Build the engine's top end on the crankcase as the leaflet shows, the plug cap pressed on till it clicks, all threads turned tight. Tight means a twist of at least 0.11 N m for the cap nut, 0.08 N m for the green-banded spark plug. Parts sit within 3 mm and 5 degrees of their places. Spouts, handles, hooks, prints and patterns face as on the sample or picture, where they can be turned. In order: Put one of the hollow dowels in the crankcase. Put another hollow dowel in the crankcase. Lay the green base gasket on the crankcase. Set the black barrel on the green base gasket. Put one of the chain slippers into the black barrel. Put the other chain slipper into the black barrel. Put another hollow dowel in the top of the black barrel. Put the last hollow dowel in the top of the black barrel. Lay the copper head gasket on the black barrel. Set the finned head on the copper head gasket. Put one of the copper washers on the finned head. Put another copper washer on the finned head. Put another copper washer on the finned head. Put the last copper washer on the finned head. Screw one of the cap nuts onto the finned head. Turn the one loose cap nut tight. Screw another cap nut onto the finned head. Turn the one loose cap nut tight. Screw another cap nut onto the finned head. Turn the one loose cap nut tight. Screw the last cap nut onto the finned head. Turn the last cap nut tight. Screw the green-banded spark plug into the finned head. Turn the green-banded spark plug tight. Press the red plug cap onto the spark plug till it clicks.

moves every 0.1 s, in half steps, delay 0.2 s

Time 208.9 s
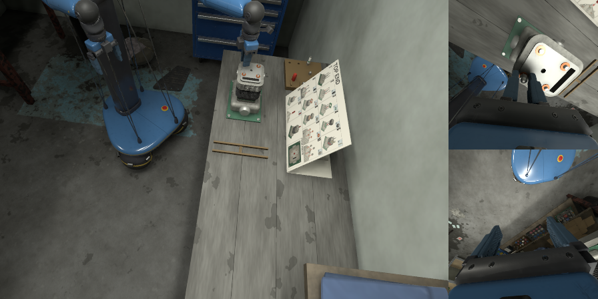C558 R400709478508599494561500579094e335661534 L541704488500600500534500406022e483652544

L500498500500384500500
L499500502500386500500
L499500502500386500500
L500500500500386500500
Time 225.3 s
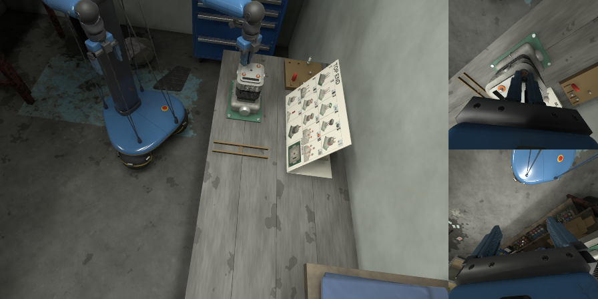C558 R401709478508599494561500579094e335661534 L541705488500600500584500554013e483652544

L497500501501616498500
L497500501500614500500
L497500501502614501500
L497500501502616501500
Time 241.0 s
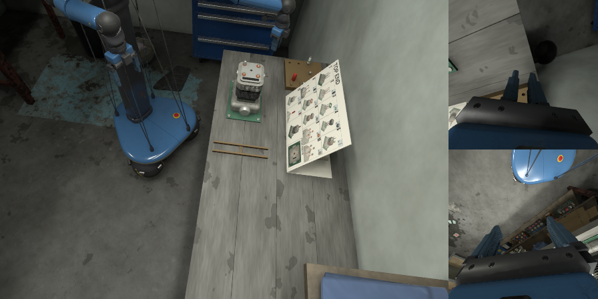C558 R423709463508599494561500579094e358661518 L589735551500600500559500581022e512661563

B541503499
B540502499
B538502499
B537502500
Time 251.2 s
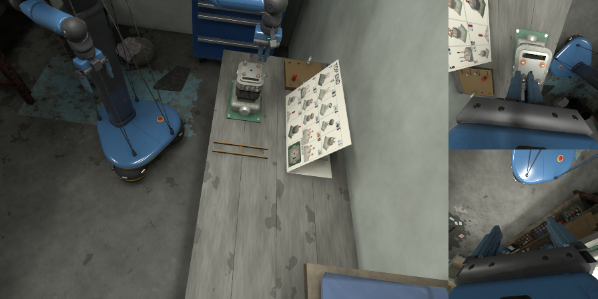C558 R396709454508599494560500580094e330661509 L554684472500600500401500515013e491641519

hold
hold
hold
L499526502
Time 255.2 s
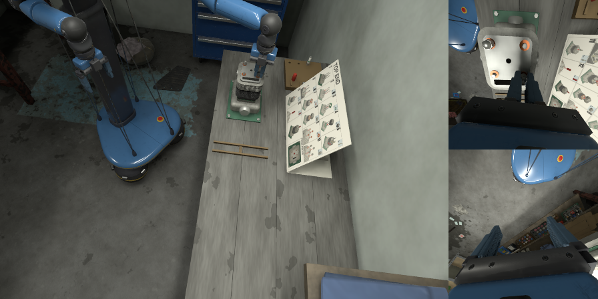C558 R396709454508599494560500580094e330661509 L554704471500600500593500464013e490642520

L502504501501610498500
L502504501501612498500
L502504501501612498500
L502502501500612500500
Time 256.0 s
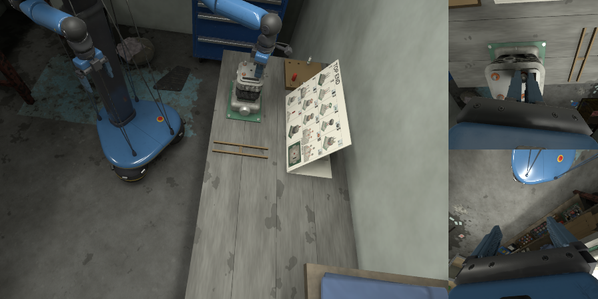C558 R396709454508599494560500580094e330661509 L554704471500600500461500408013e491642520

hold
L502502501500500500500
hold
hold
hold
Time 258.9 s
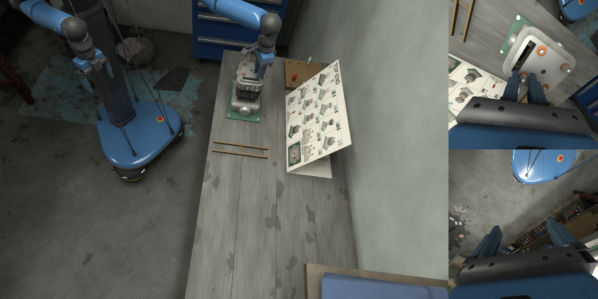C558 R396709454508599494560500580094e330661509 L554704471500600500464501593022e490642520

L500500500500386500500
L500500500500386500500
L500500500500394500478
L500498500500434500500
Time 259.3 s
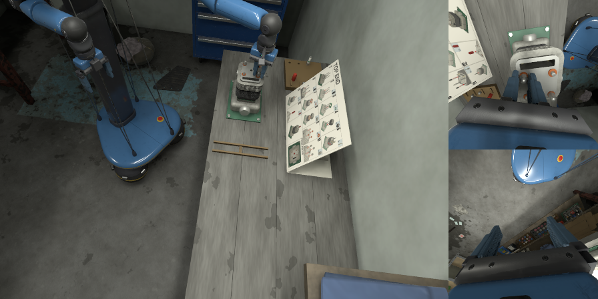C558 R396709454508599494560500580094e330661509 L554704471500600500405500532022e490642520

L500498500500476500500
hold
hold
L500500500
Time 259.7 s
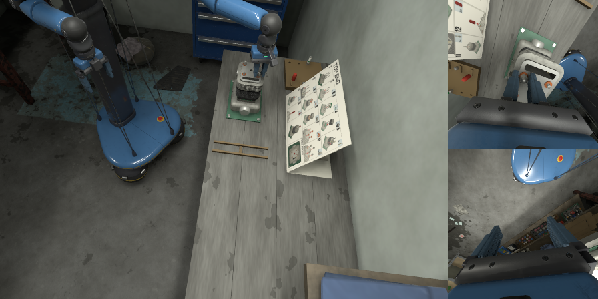C558 R396709454508599494560500580094e330661509 L554704471500600500400500491018e490642520

L500500500500510500500
L500500500500550500500
L500500500500592500500
L500500500500610500500
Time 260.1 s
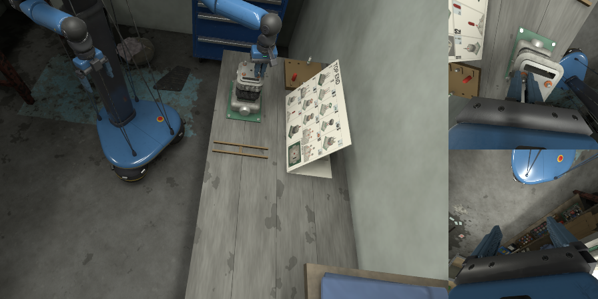C558 R396709454508599494560500580094e330661509 L554704471500600500400500500013e490642520

L502500501500614500500
L502500501500614500500
L502500501498614499500
L502500501498614499500
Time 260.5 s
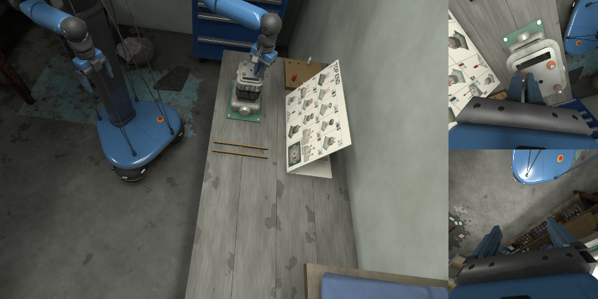C558 R396709454508599494560500580094e330661509 L554704471500600500432500573013e491642520

L502500501501614498500
L503500499501614498500
L503500499498614499500
L503500499498616499500
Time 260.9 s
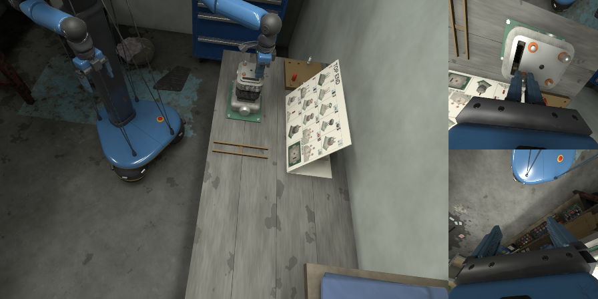C558 R396709454508599494560500580094e330661509 L554704471500600500512500599013e490642520

L503500499501616498500
L501500498501614498500
L501500498498614499500
L501500498498614499500
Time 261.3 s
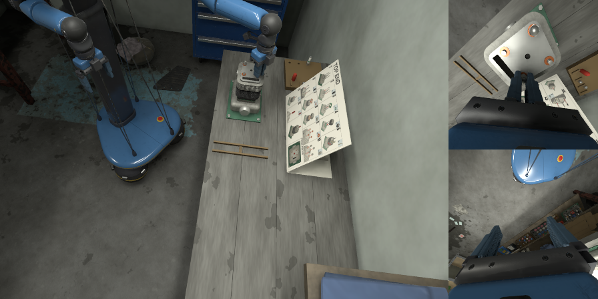C558 R396709454508599494560500580094e330661509 L554704471500600500584500554013e491642520

L501500498500614500500
L501500498500614500500
L501500498498616499500
L501500498498616499500
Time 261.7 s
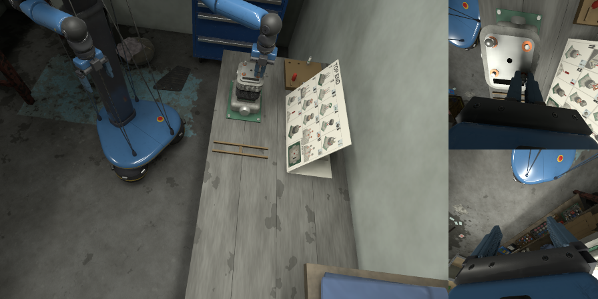C558 R396709454508599494560500580094e330661509 L554704471500600500596500471013e491642520

L501500498499614497500
L500500500501614498500
L500500500500614500500
L498500499500614500500
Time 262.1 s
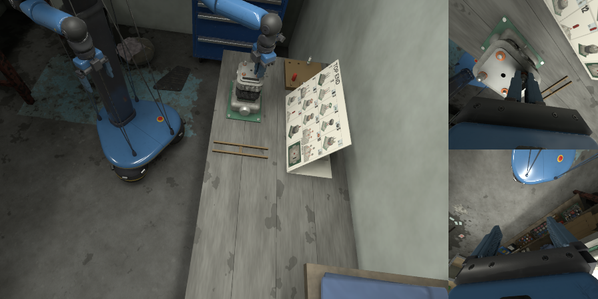C558 R396709454508599494560500580094e330661509 L554704471500600500539500408013e490642520

L500500500500608500510
L500500500500568500509
hold
hold
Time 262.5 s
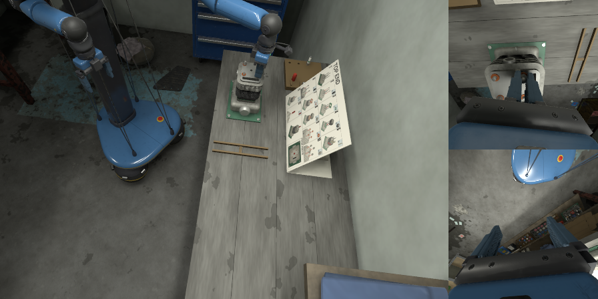C558 R396709454508599494560500580094e330661509 L554704471500600500461500408013e491642520

hold
hold
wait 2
L498498499500452500500
L498498499500404500500
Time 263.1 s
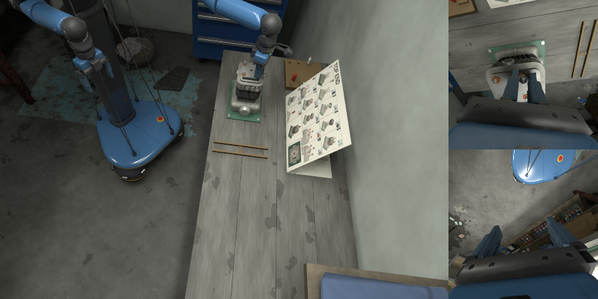C558 R396709454508599494560500580094e330661509 L554704471500600500457500410022e491642520

L500500500500388500500
L500500500500386500500
L500500500500384500500
L500500500500384500500
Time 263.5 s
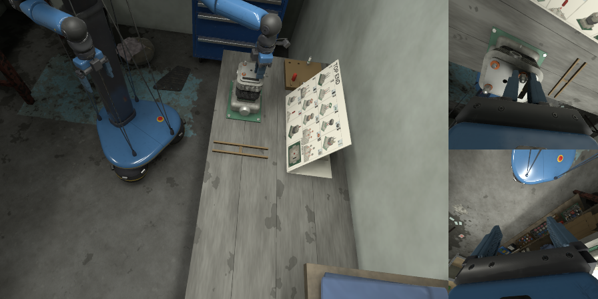C558 R396709454508599494560500580094e330661509 L554704471500600500524500403022e490642520

L499500502500386500500
L499498502500386500500
L500500500499386502500
L500500500499386502500
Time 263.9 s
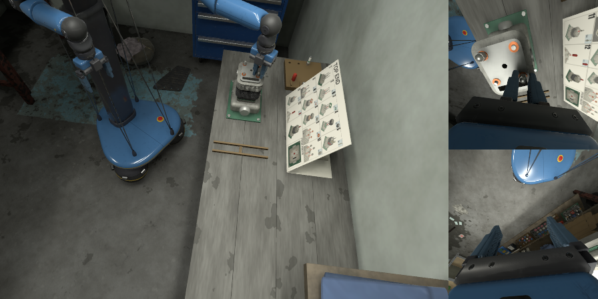C558 R396709454508599494560500580094e330661509 L554704471500600500590500456022e490642520

L500500500500386500500
L500500500500386500500
L500498500500384500500
L500498500500386500500
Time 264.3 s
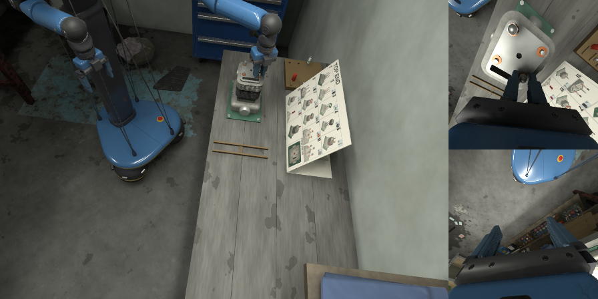C558 R396709454508599494560500580094e330661509 L554705471500600500592500540022e490642520

L500500500500386500500
L500500500500386500500
L500500500499384502500
L500500500499386502500
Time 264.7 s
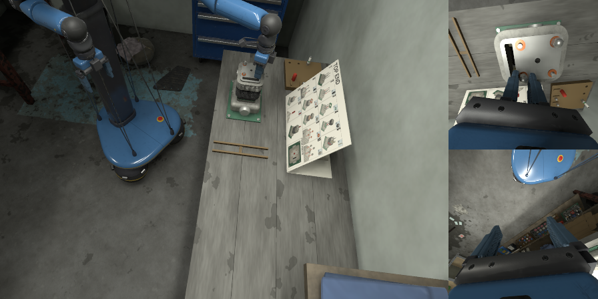C558 R396709454508599494560500580094e330661509 L554705471500600500528500596022e490642520

L499498502500386500500
L500498500500386500500
L498500499500386500500
L500500500500384500500
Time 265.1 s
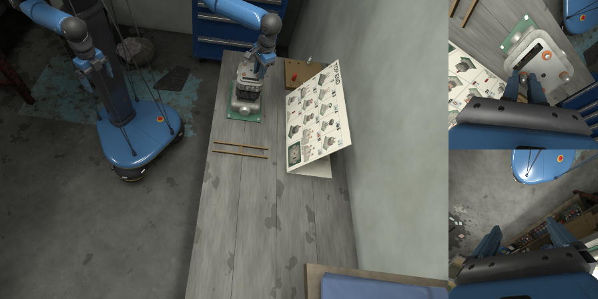C558 R396709454508599494560500580094e330661509 L554704471500600500444500583022e491642520

L500500500500384500500
L500498500500394500478
L500500500500434500500
L499500502
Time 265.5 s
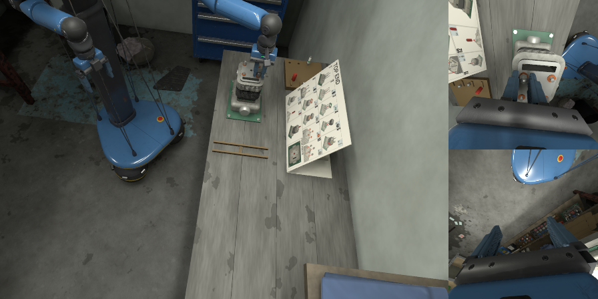C558 R396709454508599494560500580094e330661509 L554704471500600500401500511022e491642520

hold
hold
hold
L500500500500508500500
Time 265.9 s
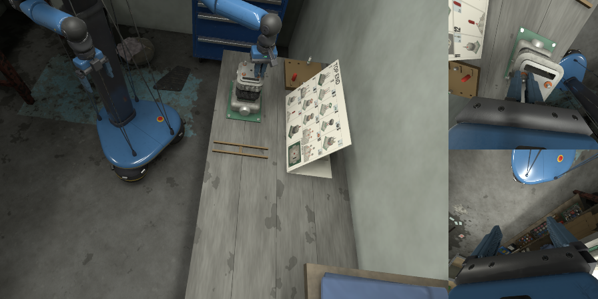C558 R396709454508599494560500580094e330661509 L554704471500600500400500492013e490642520

L500500500500548500500
L500500500500592500500
L500500500500610500500
L500500500500614500500
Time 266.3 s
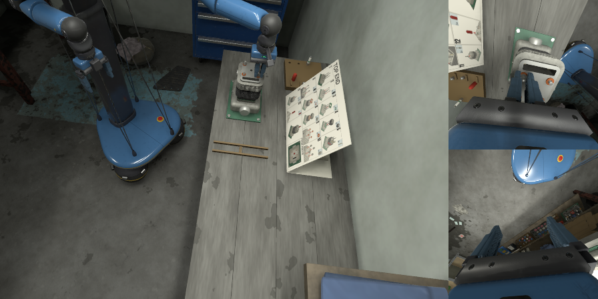C558 R396709454508599494560500580094e330661509 L554704471500600500402500518013e490642520

L500500500500614500500
L500500500500614500500
L500500500498614499500
L500500500498616499500
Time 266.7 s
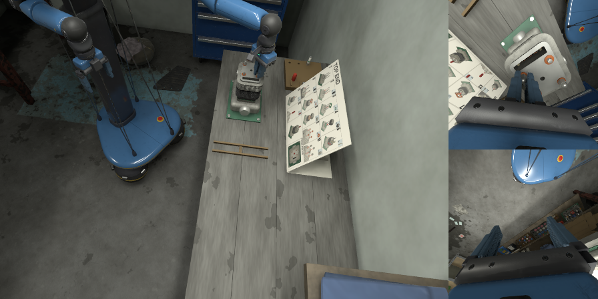C558 R396709454508599494560500580094e330661509 L554705471500600500449500586013e491642520

L500500500501616498500
L500500500501614498500
L501500498500614500500
L501500498500614500500
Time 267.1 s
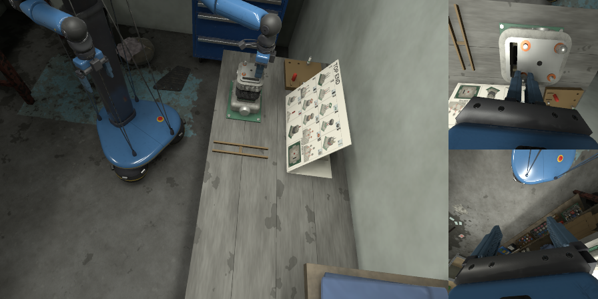C558 R396709454508599494560500580094e330661509 L554705471500600500534500594013e490642520

L501500498500614500500
L501500498500616500500
L501500498500616500500
L500500500498614499500
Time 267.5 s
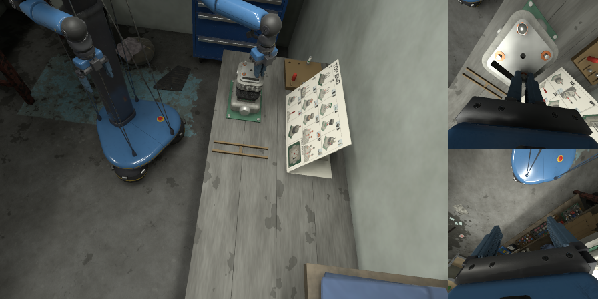C558 R396709454508599494560500580094e330661509 L554705471500600500594500535013e491642520

L500500500498614499500
L501500498500616500500
L501500498501616498500
L501500498499614497500
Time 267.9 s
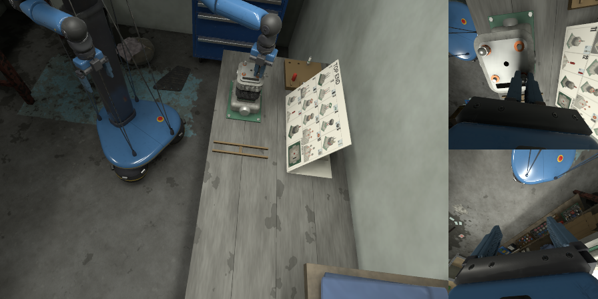C558 R396709454508599494560500580094e330661509 L554705471500600500587500451013e490642520

L500500500500614500500
L500500500500614500500
L500500500500614500500
L500500500498608499510
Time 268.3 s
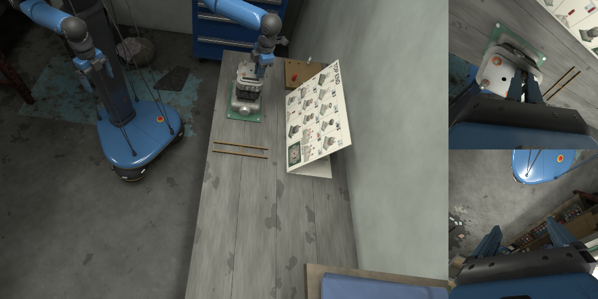C558 R396709454508599494560500580094e330661509 L554705471500600500518500402013e491642520

L500500500498566499509
L500498500500522500500
hold
hold
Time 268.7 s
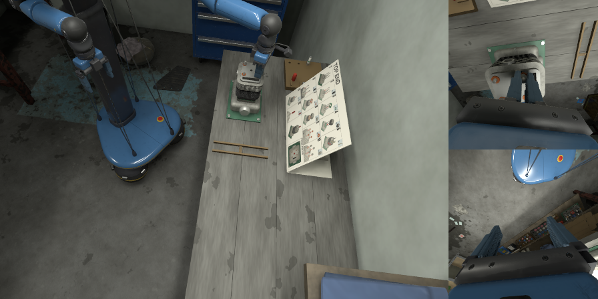C558 R396709454508599494560500580094e330661509 L554705471500600500458499409013e490642520

hold
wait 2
L500500500500452500500
L500500500500404500500
L500500500500388500500
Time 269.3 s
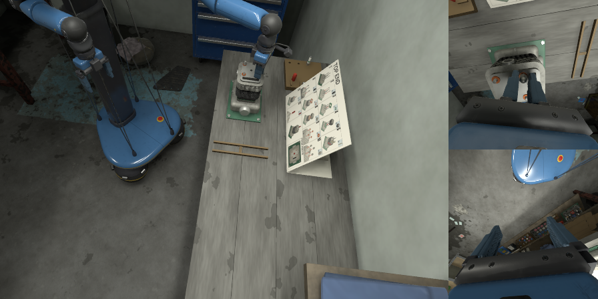C558 R396709454508599494560500580094e330661509 L554705471500600500462500408022e491642520

L500500500500386500500
L500500500500386500500
L500500500500386500500
L500500500500384500500
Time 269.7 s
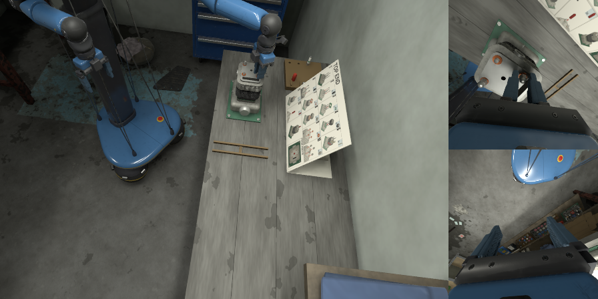C558 R396709454508599494560500580094e330661509 L554705471500600500544500410022e490642520

L498500499499384502500
L498498499499386502500
L499498502500386500500
L501500503500386500500
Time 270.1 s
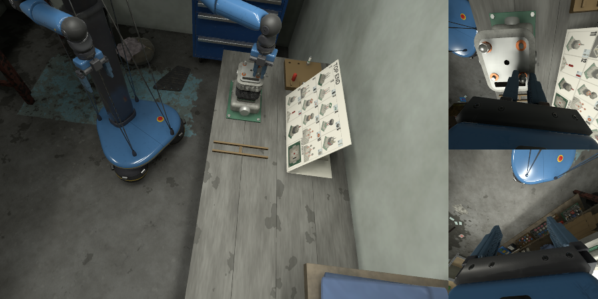C558 R396709454508599494560500580094e330661509 L554705471500600499597500477022e490642520

L500500500499386502500
L500498500499386502500
L500500500500386500500
L500500500500384500500
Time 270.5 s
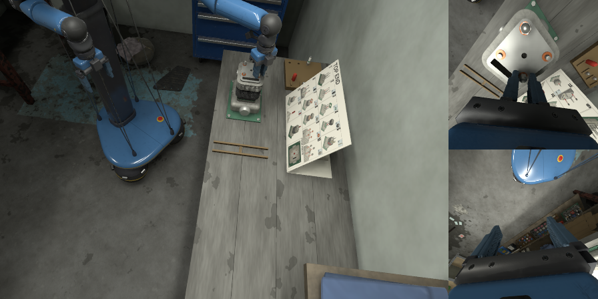C558 R396709454508599494560500580094e330661509 L554705471500600499581500559022e490642520

L500500500500384500500
L500498500499386502500
L500498500499386502500
L500500500500386500500
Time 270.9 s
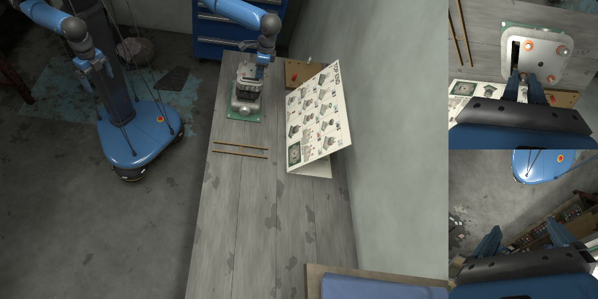C558 R396709454508599494560500580094e330661509 L554705471500600500506500600022e490642520

L500500500500386500500
L498500499500386500500
L499500502500386500500
L499500502499384502500
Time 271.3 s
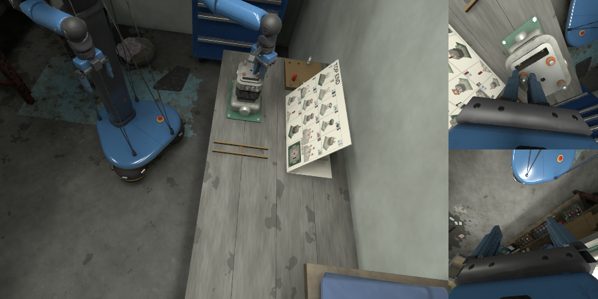C558 R396709454508599494560500580094e330661509 L554705471500600500428500569022e490642520

L500498500499392502478
L500498500500434500500
hold
hold
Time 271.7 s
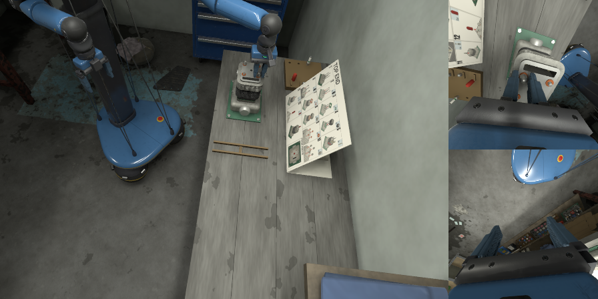C558 R396709454508599494560500580094e330661509 L554705471500600500400500496022e491642520

L500500500500500500500
hold
L500500500500508500500
L500500500500548500500
L500500500500592500500
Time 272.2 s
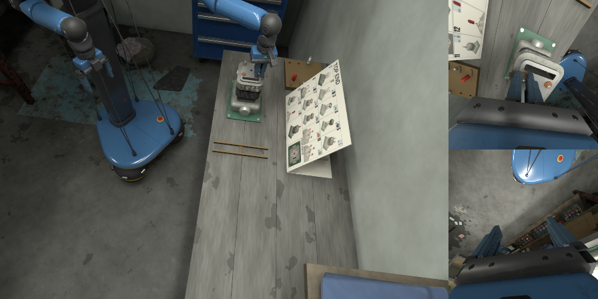C558 R396709454508599494560500580094e330661509 L554705471500600500400500492013e490642520

L500500500500612500500
L500500500500614500500
L500500500498614499500
L500500500498614499500
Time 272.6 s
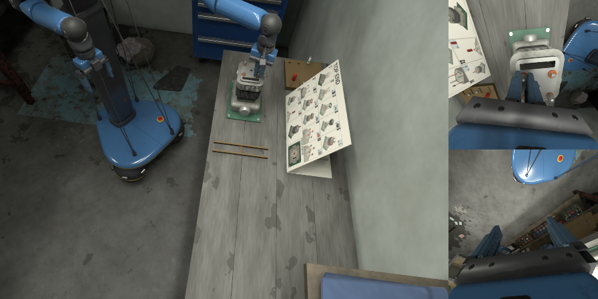C558 R396709454508599494560500580094e330661509 L554705471500600500412500548013e491642520

L500500500501614498500
L500500500501614498500
L500500500500614500500
L500500500500616500500
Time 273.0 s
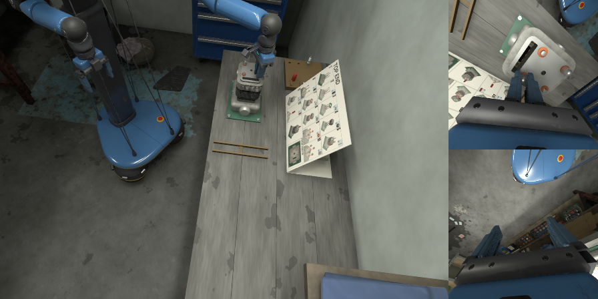C558 R396709454508599494560500580094e330661509 L554705471500600500480500598013e490642520

L500500500500616500500
L500500500498614499500
L500500500498614499500
L500500500500614500500
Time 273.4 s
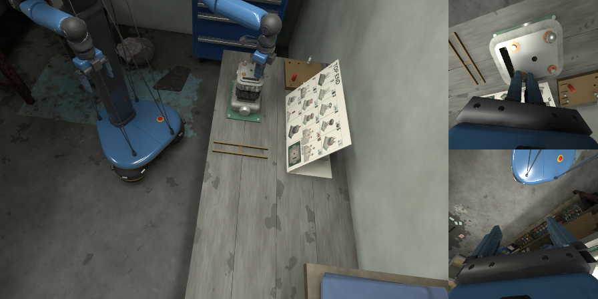C558 R396709454508599494560500580094e330661509 L554705471500600500562500578013e491642520

L500500500501614498500
L500500500501616498500
L500500500500616500500
L500500500500614500500
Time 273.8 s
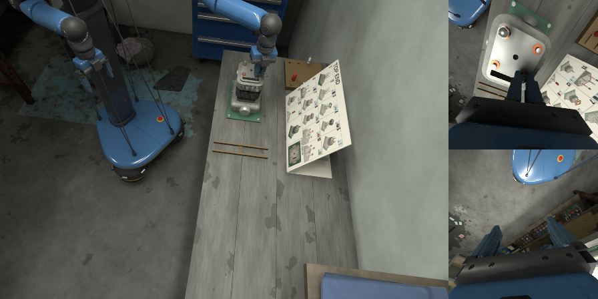C558 R396709454508599494560500580094e330661509 L554705471500600500600500503013e490642520

L500500500500614500500
L500500500498614499500
L500500500498616499500
L500500500501616498500
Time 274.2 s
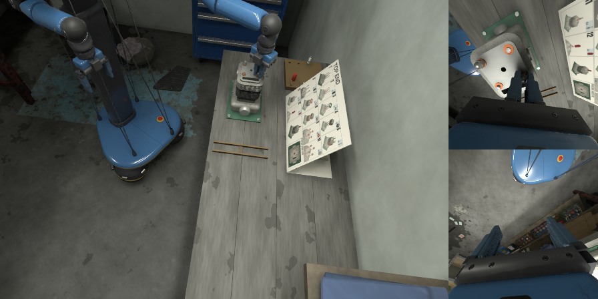C558 R396709454508599494560500580094e330661509 L554705471500600500567500425013e491642520

L500500500501614498500
L500500500498606499510
L500500500498566499509
L500500500500522500500
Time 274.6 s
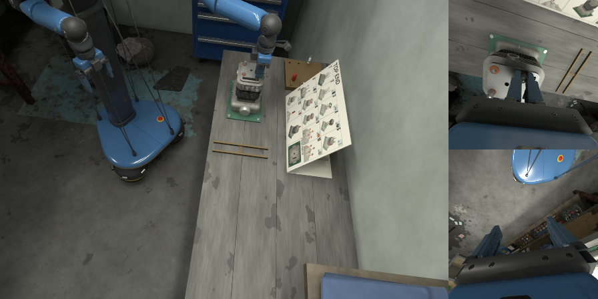C558 R396709454508599494560500580094e330661509 L554705471500600500485500401013e490642520

L500498500500504500500
hold
L500500500
hold
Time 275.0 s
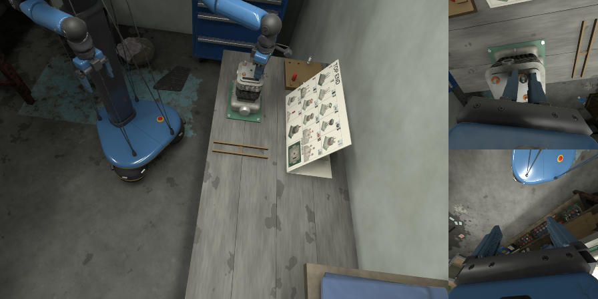C558 R396709454508599494560500580094e330661509 L554705471500600500457500410023e490642520

hold
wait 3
L500500500500452500500
L500500500500402500500
L500500500500386500500
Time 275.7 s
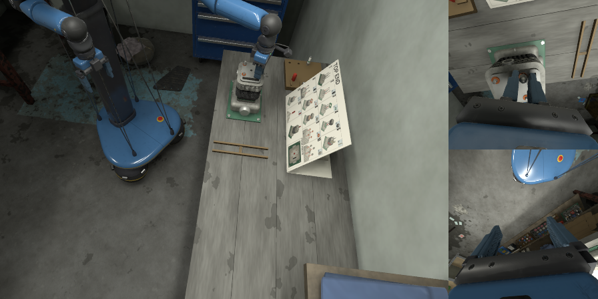C558 R396709454508599494560500580094e330661509 L554705471500600500461500408022e490642520

L500500500500386500500
L500500500500386500500
L499500502499386502500
L499498502499386502500
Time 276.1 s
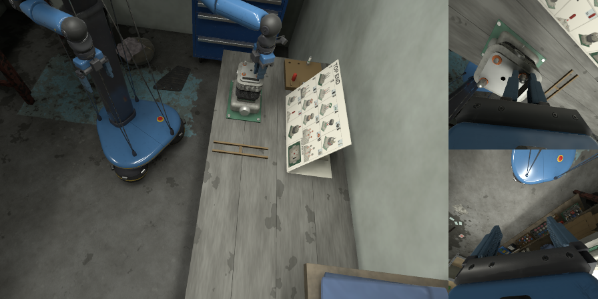C558 R396709454508599494560500580094e330661509 L554705471500600500545499410022e490642520

L500498500500386500500
L498500499500386500500
L498500499500384500500
L500500500499384502500
